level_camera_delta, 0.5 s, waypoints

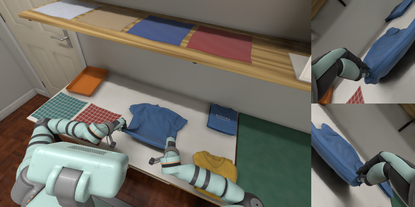R 102 721 379, 6 94 33, 17 -33 93, 0, tips 9 33 104, 18 41 105, 3 43 106. L -131 721 474, 19 94 27, -53 33 -78, 0, tips 11 -35 104, 18 -42 106, 4 -39 105. Base. Camera 1641, 4 74 67, 100 -5 0

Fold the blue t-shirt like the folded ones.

R488543469481500503500t510538476i496474483m501485490 L487543468483501512500t508464476i496528483m501513491 B499500500
